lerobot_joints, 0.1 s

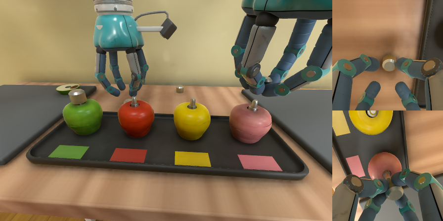R joints 113 49 -95 132 94 -72 165, 334 -126 91, 17 -7 -98, 46 -88 14, 12, tips 0 -7 119, 15 0 122, 0 18 124, -8 0 120. L joints 99 36 -91 94 -79 74 -65, 454 70 44, 0 -1 -100, -77 -64 0, 32, tips 0 23 124, 22 0 123, 0 -22 123, -23 0 123. Torso joints 388. Base. Head -2 30. Camera 168 -3 154, 86 -3 -50, -3 -100 0
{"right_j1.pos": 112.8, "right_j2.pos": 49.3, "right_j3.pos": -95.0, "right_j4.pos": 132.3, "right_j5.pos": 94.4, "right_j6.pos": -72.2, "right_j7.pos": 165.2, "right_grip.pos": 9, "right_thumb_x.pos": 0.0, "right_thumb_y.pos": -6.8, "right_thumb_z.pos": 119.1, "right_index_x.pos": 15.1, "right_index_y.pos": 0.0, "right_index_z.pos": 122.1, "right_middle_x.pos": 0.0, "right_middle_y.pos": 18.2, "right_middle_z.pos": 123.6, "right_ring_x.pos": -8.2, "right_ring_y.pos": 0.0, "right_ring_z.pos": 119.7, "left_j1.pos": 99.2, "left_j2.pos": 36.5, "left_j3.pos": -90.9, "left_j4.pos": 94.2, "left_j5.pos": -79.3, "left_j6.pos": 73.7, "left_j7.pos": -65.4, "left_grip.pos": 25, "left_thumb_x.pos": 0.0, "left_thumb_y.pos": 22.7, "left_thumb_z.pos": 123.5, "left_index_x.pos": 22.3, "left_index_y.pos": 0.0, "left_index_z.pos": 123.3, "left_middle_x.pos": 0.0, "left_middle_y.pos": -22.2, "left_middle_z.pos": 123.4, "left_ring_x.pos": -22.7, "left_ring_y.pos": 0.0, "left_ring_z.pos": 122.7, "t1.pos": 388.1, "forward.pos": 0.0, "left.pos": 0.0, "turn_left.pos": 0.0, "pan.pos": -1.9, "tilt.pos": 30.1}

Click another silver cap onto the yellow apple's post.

{"right_j1.pos": 112.6, "right_j2.pos": 49.1, "right_j3.pos": -95.1, "right_j4.pos": 132.4, "right_j5.pos": 94.1, "right_j6.pos": -72.1, "right_j7.pos": 165.4, "right_grip.pos": 0, "right_thumb_x.pos": 0.0, "right_thumb_y.pos": 7.1, "right_thumb_z.pos": 109.1, "right_index_x.pos": -15.9, "right_index_y.pos": 0.0, "right_index_z.pos": 99.2, "right_middle_x.pos": 0.0, "right_middle_y.pos": -13.9, "right_middle_z.pos": 102.5, "right_ring_x.pos": 13.9, "right_ring_y.pos": 0.0, "right_ring_z.pos": 103.5, "left_j1.pos": 98.9, "left_j2.pos": 36.5, "left_j3.pos": -91.1, "left_j4.pos": 94.5, "left_j5.pos": -79.6, "left_j6.pos": 73.4, "left_j7.pos": -65.1, "left_grip.pos": 25, "left_thumb_x.pos": 0.0, "left_thumb_y.pos": 22.7, "left_thumb_z.pos": 123.6, "left_index_x.pos": 22.3, "left_index_y.pos": 0.0, "left_index_z.pos": 122.9, "left_middle_x.pos": 0.0, "left_middle_y.pos": -22.1, "left_middle_z.pos": 123.4, "left_ring_x.pos": -23.2, "left_ring_y.pos": 0.0, "left_ring_z.pos": 122.7, "t1.pos": 388.1, "forward.pos": 0.0, "left.pos": 0.0, "turn_left.pos": 0.0, "pan.pos": -1.7, "tilt.pos": 30.0}
